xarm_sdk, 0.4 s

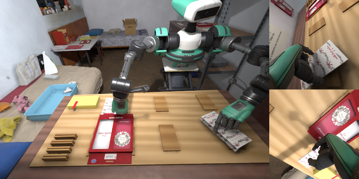R 539 -453 92, -82 -23 -52, 53 1 -85, 15, tips 15 26 124, 15 68 125, 6 44 74, -10 40 66, -21 39 59. L 669 17 62, 14 3 -99, -34 94 -2, 57, tips 15 3 125, 15 -95 126, 6 -44 66, -10 -42 59, -22 -40 54. Base. Camera 1013 -352 542, -79 -5 -60, -3 100 -5
right.set_servo_cartesian([539.5, -453.4, 92.1, -121.4, 6.3, 101.9])
right.set_gripper_position(135)
right.move_thumb(15.0, 25.5, 124.4)
right.move_index(15.4, 67.8, 125.2)
right.move_middle(6.5, 43.8, 74.5)
right.move_ring(-9.7, 40.3, 66.5)
right.move_little(-21.2, 38.6, 59.3)
left.set_servo_cartesian([668.9, 17.1, 62.0, -179.0, 8.2, -160.0])
left.set_gripper_position(505)
left.move_thumb(15.3, 2.6, 124.7)
left.move_index(15.2, -95.0, 126.3)
left.move_middle(6.1, -43.8, 66.3)
left.move_ring(-10.3, -41.8, 59.2)
left.move_little(-21.5, -40.5, 53.9)
base.move(0.0, 0.0, 0.0)

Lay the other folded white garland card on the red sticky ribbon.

right.set_servo_cartesian([539.4, -453.6, 91.9, -121.4, 6.3, 101.9])
right.set_gripper_position(132)
right.move_thumb(15.0, 25.4, 124.5)
right.move_index(15.3, 68.0, 125.2)
right.move_middle(5.7, 43.8, 74.0)
right.move_ring(-9.7, 40.4, 66.7)
right.move_little(-20.6, 38.8, 58.9)
left.set_servo_cartesian([598.2, -71.2, 76.8, -178.8, 7.5, -167.4])
left.set_gripper_position(376)
left.move_thumb(15.3, -2.8, 125.5)
left.move_index(15.5, -90.3, 126.8)
left.move_middle(6.1, -43.8, 66.2)
left.move_ring(-10.6, -42.1, 58.8)
left.move_little(-21.1, -40.4, 53.9)
